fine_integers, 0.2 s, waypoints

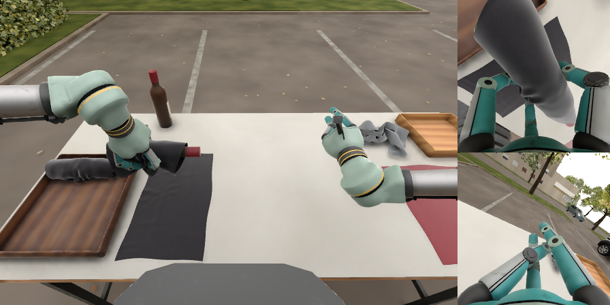R 616 -286 1030, 100 1 0, 1 -100 0, 30, tips 0 34 129, 13 12 156, -15 8 156. L 506 225 972, 30 -1 -96, 96 1 30, 53, tips 0 50 147, 17 -21 144, -17 -20 144. Base. Head 0 45. Camera 108 0 1396, 70 0 -71, 0 -100 0
61561,-28606,102972,-22127,-26,-22196,2984,0,3354,12947,1291,1224,15567,-1548,799,15566,50638,22540,97233,20476,20665,3044,5268,0,4995,14652,1726,-2059,14359,-1663,-2024,14406,0,0,0,17,7840

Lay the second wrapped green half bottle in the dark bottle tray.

61536,-28625,102983,-22116,-11,-22193,2987,0,3353,12947,1348,1231,15533,-1543,786,15565,50597,22513,97451,20458,20644,3068,3777,0,2759,14295,1093,-649,13894,-936,-513,13897,0,882,-1,31,7838
